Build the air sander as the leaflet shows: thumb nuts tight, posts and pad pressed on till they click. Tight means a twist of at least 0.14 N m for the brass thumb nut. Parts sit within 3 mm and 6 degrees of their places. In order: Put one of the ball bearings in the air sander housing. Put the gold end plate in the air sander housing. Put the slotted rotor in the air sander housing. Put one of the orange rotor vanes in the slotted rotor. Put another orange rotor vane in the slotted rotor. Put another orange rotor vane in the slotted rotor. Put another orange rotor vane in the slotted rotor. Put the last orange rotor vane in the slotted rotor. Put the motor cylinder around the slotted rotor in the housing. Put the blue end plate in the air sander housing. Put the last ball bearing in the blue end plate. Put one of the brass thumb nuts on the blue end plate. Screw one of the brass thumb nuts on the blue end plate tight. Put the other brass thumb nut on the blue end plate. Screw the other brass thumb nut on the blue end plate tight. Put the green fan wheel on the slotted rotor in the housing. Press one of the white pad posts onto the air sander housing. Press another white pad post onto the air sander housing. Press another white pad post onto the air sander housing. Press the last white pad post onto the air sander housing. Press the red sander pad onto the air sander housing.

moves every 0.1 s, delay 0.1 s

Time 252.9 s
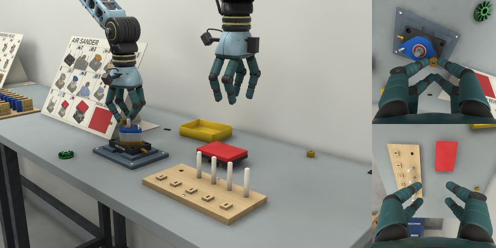C517 R525549459500600500568500574044t518470631i519530631m481531631r481469631e525466387 L460573500500600500409500542012t518513630i519484630m481496631r481505631e411475541

L498498501500497500500t500493497i501511495m500512494r500488494
Lt500501500i500499500m500499500r500501500
Lt500503500i500497500m500497500r500503500
Lt500505500i500495500m500495500r500505500
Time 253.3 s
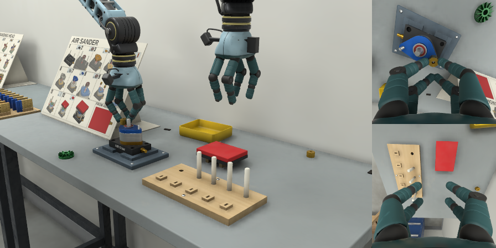C517 R525549459500600500568500574044t518470631i519530631m481531631r481469631e525466387 L460573501500600500408500540016t519515630i519482630m481494632r481507631e411475542

Lt500508500i500493500m500486499r500512499
Lt500506501r500511500
Lt500501501i500499501m500490500
L498500500500496500500t500499501i500502501m500494500r500505500
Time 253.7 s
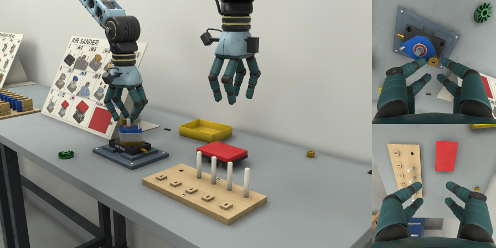C517 R525549459500600500568500574044t518470631i519530631m481531631r481469631e525466387 L460573501500600500408500540030t519522631i519476630m481483631r481517631e411475542

L495499501500477500500t500499500r500503500
L491499501500455500500i500502500
L488499500500438500500
L487500498501430499500
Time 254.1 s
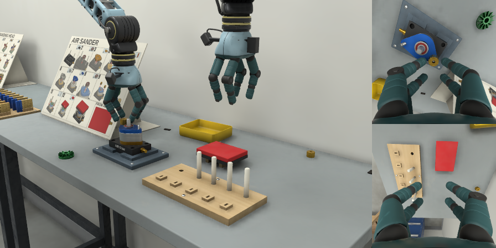C517 R525549459500600500568500574044t518470631i519530631m481531631r481469631e525466387 L459573501500600500401500512026t519521631i519478631m481479631r481521631e408476543

L487500496501428499500
L489500494501427499500
L490500492500427500500
L492499491500431500500
